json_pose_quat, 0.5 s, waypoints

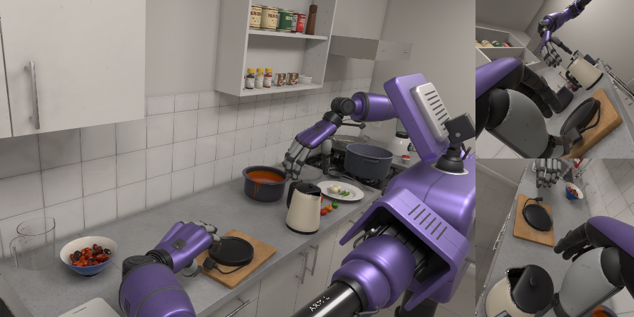R 615 -220 275, 0 0 -100, 33 95 0, 166, tips 26 -14 217, 37 177 219, 7 178 220, -22 179 213, -48 176 183. L 609 429 112, 27 -65 -71, 0 74 -68, 57, tips 26 -40 218, 37 -123 219, 7 -123 219, -22 -125 213, -48 -128 191. Camera -146 1219 875, 60 -72 -34, -74 -66 10
{"right": {"position": [0.615, -0.220, 0.275], "rotation": [0.001, 0.165, 0.986, 0.000], "gripper": 0.166, "thumb": [0.026, -0.014, 0.217], "index": [0.037, 0.177, 0.219], "middle": [0.007, 0.178, 0.220], "ring": [-0.022, 0.179, 0.213], "little": [-0.048, 0.176, 0.183]}, "left": {"position": [0.609, 0.429, 0.112], "rotation": [0.124, -0.051, 0.924, -0.359], "gripper": 0.057, "thumb": [0.026, -0.040, 0.218], "index": [0.037, -0.123, 0.219], "middle": [0.007, -0.123, 0.219], "ring": [-0.022, -0.125, 0.213], "little": [-0.048, -0.128, 0.191]}}

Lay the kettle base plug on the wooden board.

{"right": {"gripper": 0.165, "index": [0.037, 0.178, 0.219], "little": [-0.049, 0.177, 0.182]}, "left": {"position": [0.619, 0.403, 0.076], "rotation": [0.149, -0.090, 0.891, -0.419], "thumb": [0.026, -0.041, 0.218], "ring": [-0.022, -0.124, 0.213], "little": [-0.048, -0.127, 0.191]}}
